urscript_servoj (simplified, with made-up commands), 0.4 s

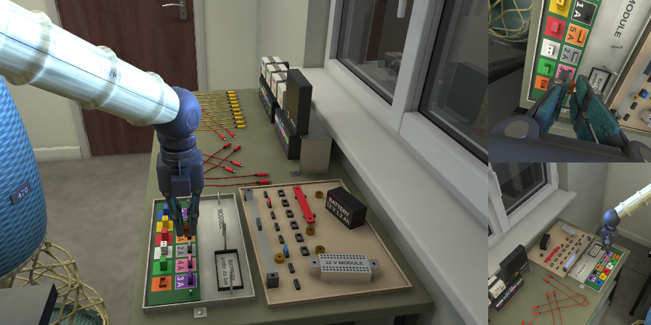R joints 143 21 43 121 -50 -54 -43, 584 -31 123, 0 0 -100, 95 32 0, 12. Torso joints 488. Base. Camera 804 -604 620, -15 84 -51, 98 18 0
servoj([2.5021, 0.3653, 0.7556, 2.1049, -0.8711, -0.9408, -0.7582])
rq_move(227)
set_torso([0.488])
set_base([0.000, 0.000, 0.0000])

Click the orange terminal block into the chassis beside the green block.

servoj([2.5361, 0.4490, 0.6432, 2.2333, -0.9562, -0.8678, -0.7505])
rq_move(254)
set_base([0.000, 0.000, 0.0001])
